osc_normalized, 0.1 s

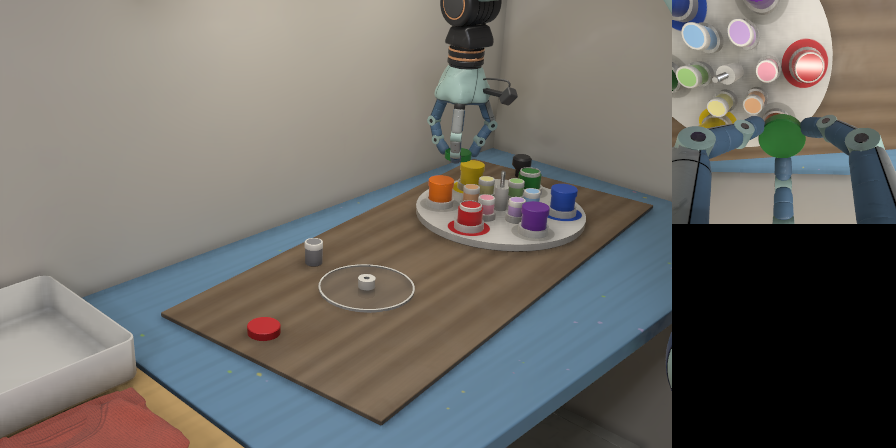R 493 -111 138, 1 1 -100, 57 82 1, 39, tips 0 -29 146, 23 13 146, -24 13 146. Base. Camera -228 1122 628, 57 -71 -41, -78 -63 1

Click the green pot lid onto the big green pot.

[-0.044, -0.145, -0.023, -0.003, -0.006, 0.035, 0.66, 0.000, 0.000, 0.000, 0.000, 0.000, 0.000, 0.000, 0.000, 0.000, 0.000, 0.000, 0.000]
